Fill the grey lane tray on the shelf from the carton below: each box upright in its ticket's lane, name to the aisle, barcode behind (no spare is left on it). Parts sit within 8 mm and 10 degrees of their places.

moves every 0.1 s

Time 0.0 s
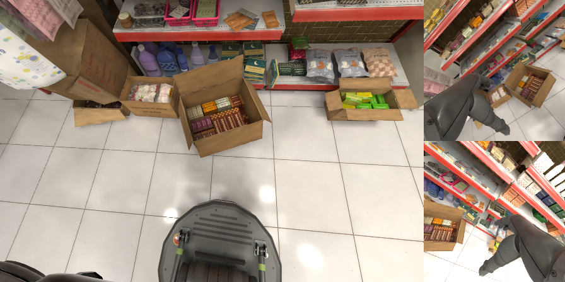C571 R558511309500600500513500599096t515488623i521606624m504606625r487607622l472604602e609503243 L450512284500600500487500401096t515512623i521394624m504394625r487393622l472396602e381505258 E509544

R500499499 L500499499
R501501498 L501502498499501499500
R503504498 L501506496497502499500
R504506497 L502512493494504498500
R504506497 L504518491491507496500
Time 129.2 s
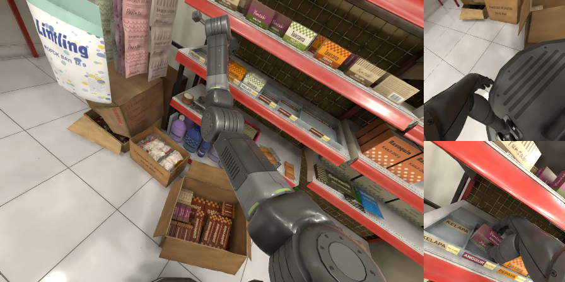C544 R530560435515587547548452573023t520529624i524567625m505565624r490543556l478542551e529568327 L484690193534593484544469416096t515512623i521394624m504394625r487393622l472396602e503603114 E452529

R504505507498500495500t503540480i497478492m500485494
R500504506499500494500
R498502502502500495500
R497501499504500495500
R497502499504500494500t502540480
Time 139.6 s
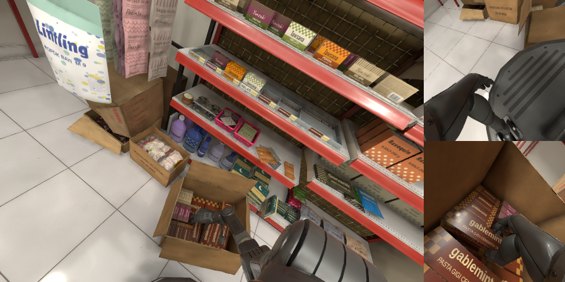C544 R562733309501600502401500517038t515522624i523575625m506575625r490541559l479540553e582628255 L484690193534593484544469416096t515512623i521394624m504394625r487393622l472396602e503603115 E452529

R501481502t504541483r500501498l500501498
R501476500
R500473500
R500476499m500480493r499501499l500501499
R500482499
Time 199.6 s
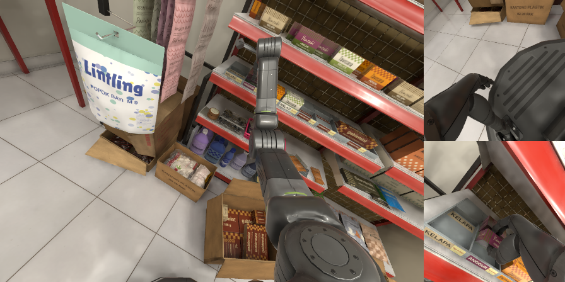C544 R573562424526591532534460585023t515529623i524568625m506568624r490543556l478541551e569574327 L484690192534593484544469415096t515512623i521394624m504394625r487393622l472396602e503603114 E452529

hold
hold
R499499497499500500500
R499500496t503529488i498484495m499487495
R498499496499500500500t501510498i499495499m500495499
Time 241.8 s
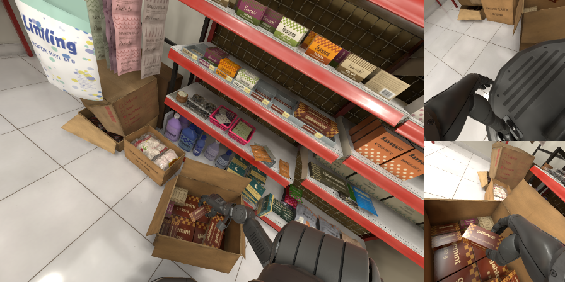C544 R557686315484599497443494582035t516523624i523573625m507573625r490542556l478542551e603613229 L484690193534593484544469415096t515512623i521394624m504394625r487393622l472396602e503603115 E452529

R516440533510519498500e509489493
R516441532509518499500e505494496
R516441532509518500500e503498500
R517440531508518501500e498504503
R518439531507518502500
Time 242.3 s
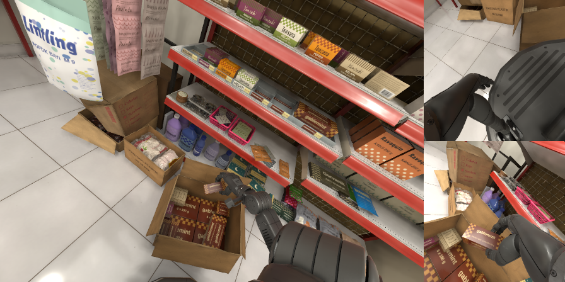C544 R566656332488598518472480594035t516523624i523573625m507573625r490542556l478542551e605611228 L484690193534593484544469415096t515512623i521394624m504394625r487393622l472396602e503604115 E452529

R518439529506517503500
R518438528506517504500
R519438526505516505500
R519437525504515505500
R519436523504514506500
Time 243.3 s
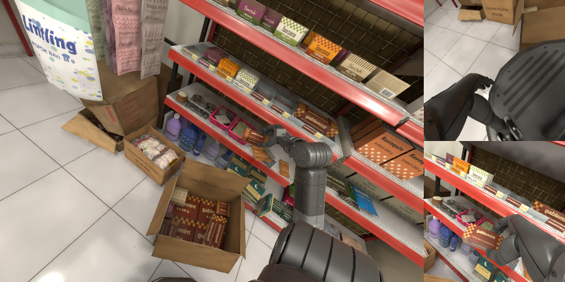C544 R586590356481590539528467590035t516523624i523573625m507573625r490542556l478542551e609609262 L484690193534593484544469416096t515512623i521394624m504394625r487393622l472396602e503603115 E452529

R521434513504510508500
R521437513505509508500
R520445514505508506500
R518455515504507505500t504540483r500501500
R513471514502506503500
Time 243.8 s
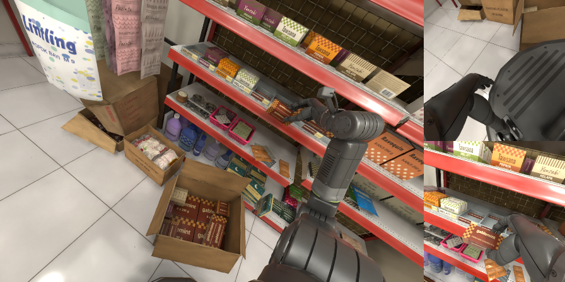C544 R597561364476584549545466582035t516523624i523573625m507573625r490542556l478542551e614595282 L484690193534593484544469415096t515512623i521394624m504394625r487393622l472396602e503603115 E452529

R508483511502504501500
R504493506
R501497502
hold
hold
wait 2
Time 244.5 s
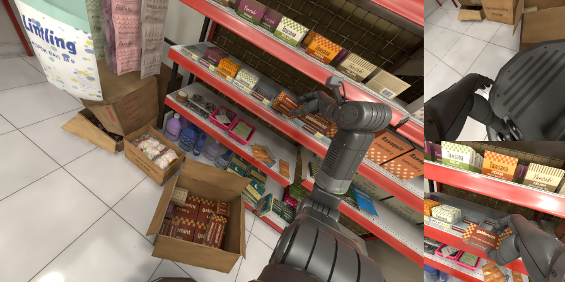C544 R599557367477583551549465580035t516523624i523573625m507573625r490543556l478542551e614592285 L484690193534593484544469415096t515512623i521394624m504394625r487393622l472396602e503603115 E452529

R499499499
hold
R499498499
R499498499
hold
R500499501
R504499508
R509499516501501499500
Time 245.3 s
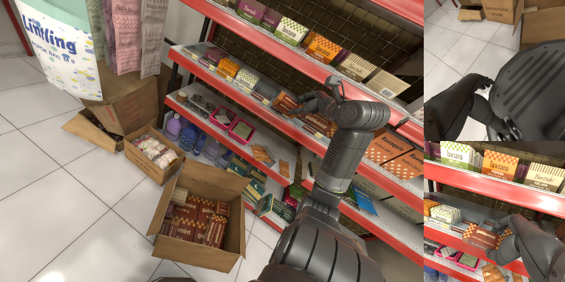C544 R600557369477583551549465580035t516523624i523573625m507573625r490543556l478542551e614592285 L484690193534593484544469415096t515512623i521394624m504394625r487393622l472396602e503603115 E452529

R512499521
R513500522
R512500522
R512500520
R511500518
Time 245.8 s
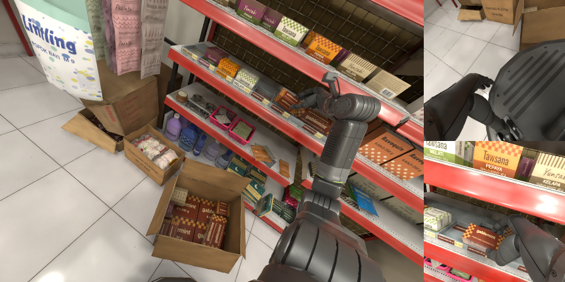C544 R606557380478583551549464579035t516523624i523573625m507573625r490543556l478542551e614589289 L484690193534593484544469415096t515512623i521394624m504394625r487393622l472396602e503603115 E452529

R509500515500500500500
R506504511499500501500
R505506508498500502500e502496500
R507505505498500501500
R509502504
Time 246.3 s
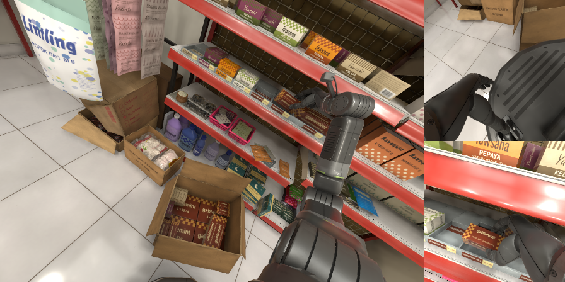C544 R610560386476584549549467581035t516523624i523573625m507573625r490543556l478542551e615586290 L484690193534593484544469416096t515512623i521394624m504394625r487393622l472396602e503603115 E452529

R507503506499500497500
R504505509498500495500
R502504510499500494500
R501503511502500494500
R501503509502500495500
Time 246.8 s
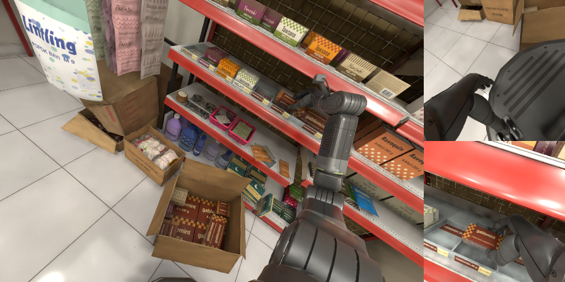C544 R613563391484586549546463581035t516523624i523573625m507573625r490543556l478542551e615585291 L484690193534593484544469415096t515512623i521394624m504394625r487393622l472396602e503603115 E452529

R502504507t502532489i499484496m499484495
R501502504t500511498i500494499m500494499
R500499501500500499500t500499500i500501500m500501500
Rt500499500m500501500
Rt501499500i499502500m500502500
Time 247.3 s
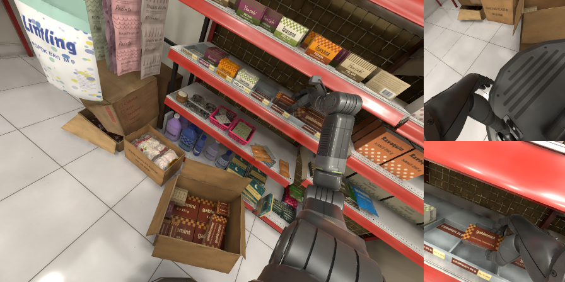C544 R613564393485586548545462581040t515520624i524574625m507575625r490543556l478542551e615584291 L484690193534593484544469415096t515512623i521394624m504394625r487393622l472396602e503603115 E452529

Ri500502500
R499499499501500500500t500497500i500504500m500504500
R499499499502500500500t500495500i500505500r500498503l500499504
R499498498503500499500r500497504l500499503
R499495498504500498500i500503500r500498506l501498506
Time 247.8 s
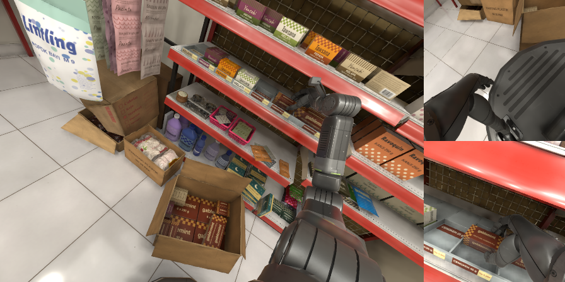C544 R613564393486585551545459580050t515515624i523580625m507579625r490541559l478541554e615586290 L484690193534593484544469416096t515512623i521394624m504394625r487393622l472396602e503603115 E452529

R499492497504500497500t500497500i500503500m500501500l501500503
R499490497504500497500i500501500r500500503l500500503
R498489498504500498500i500499500r500500502l500500502
R499493499r500500502
R499496498r500500502
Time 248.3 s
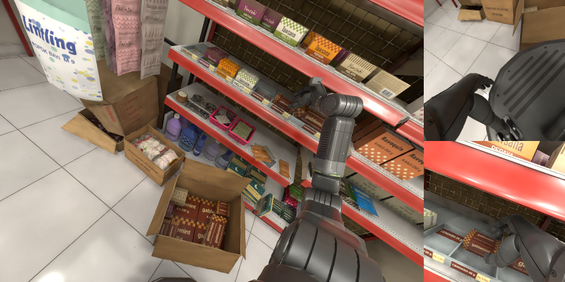C544 R613560392489582556543454577052t515513624i523581625m507580625r490540564l478540558e615587290 L484690193534593484544469415096t515512623i521394624m504394625r487393622l472396602e503603115 E452529

R495497492r500500502l500500501
R490496485r500500502
R486496477
R484497472l501500501
R486498475
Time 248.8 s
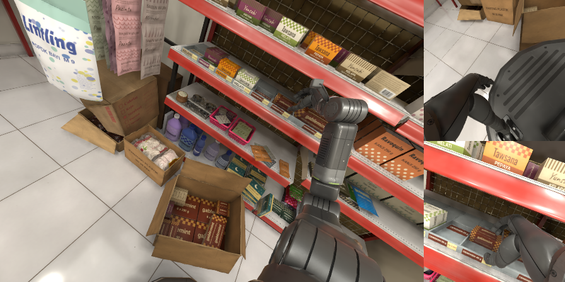C544 R607559382489582556544453577052t515513624i523580625m507580625r490540566l478540559e614590287 L484690193534593484544469416096t515512623i521394624m504394625r487393622l472396602e503603115 E452529

R490498483500500500500l501499501e502504492
R495499492
hold
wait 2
R499498499
hold
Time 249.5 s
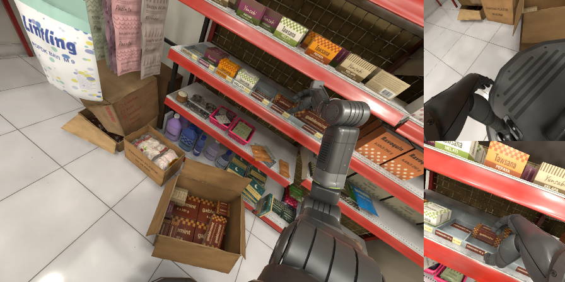C544 R605559379489582556544453577052t515513624i523580625m507580625r490540566l479539560e615591285 L484690193534593484544469416096t515512623i521394624m504394625r487393622l472396602e503603115 E452529

R497499496500499500500
R494500491499498499500
R489504482497495499500
R482511473495492499500
R475522466494488499500
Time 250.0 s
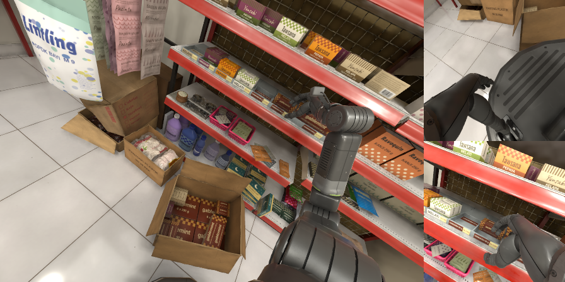C544 R600563371486585551536456582052t515513624i523580625m507580625r490540566l479539560e615594282 L484690193534593484544469416096t515512623i521394624m504394625r487393622l472396602e503604115 E452529

R471535462493485499500
R470547463491484500500
R471553466490484500500
R472557470491484500500
R473559473491485501500
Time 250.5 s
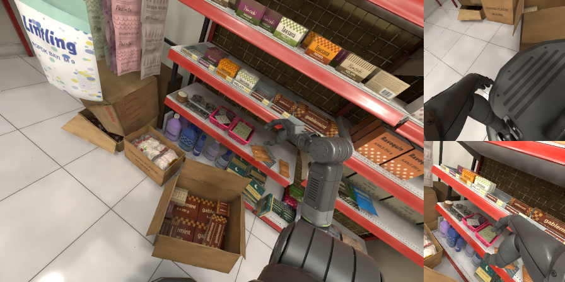C544 R586586354476591535514468594052t515513624i523580625m507580625r490540566l479539560e610608264 L484690193534593484544469416096t515512623i521394624m504394625r487393622l472396602e503604115 E452529

R474560475491486501500
R475561476491486500500
R476561476491486500500
R476561477491486500500
R476562476491486500500
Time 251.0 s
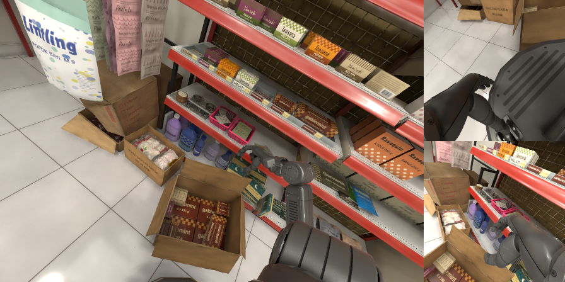C544 R573618341470594513490483598052t515513624i523580625m507580625r490540566l479539560e603616245 L484690193534593484544469416096t515512623i521394624m504394625r487393622l472396602e503604115 E452529

R476562476492486500500
R476561476492487499500
R476561476493487498500
R475561476493486498500e498498487
R475560475493486498500e503496492
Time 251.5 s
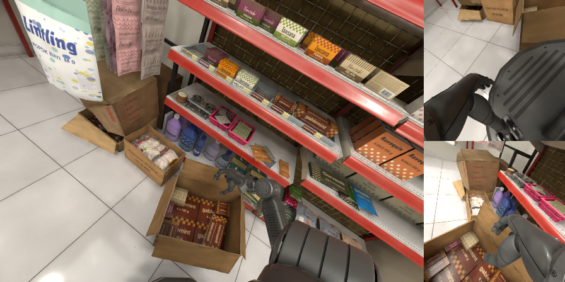C544 R559654327471595490463498593052t515513624i523580625m507580625r490540566l479539560e599617235 L484690193534593484544469416096t515512623i521394624m504394625r487393622l472396602e503604115 E452529

R476560475494487498500e500500496
R476561474494487497500e493506498
R475561475495487497500e488509502
R475561476496487497500e486510505
R477563477496487497500e485511509
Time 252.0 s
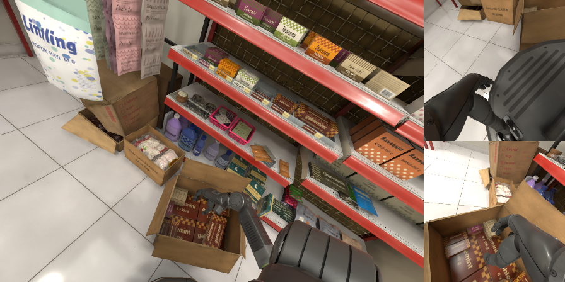C544 R547686313480595475443509581052t515513624i523580625m507580625r490540566l479539560e596619234 L484690193534593484544469416096t515512623i521394624m504394625r487393622l472396602e503603115 E452529

R479562480496487497500e483513513
R483559483497489497500
R487553487498492497500
R492541493498494498500
R496527497
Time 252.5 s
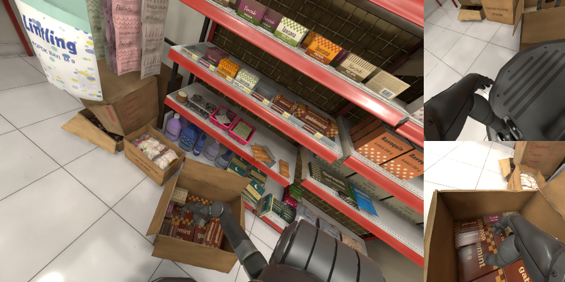C544 R541713306489594468431516570052t515513624i523580625m507580625r490540566l479539560e587625242 L484690193534593484544469415096t515512623i521394624m504394625r487393622l472396602e503603115 E452529

R499514499500499500500
R499505499
R499500500
hold
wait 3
R501499501
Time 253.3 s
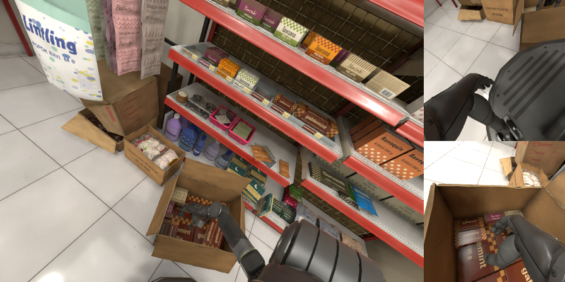C544 R541715306489594468431516570052t515513624i523580625m507580625r490540566l479539560e586626244 L484690193534593484544469415096t515512623i521394624m504394625r487393622l472396602e503603115 E452529

hold
hold
hold
R500503500
R500507500
R500515500
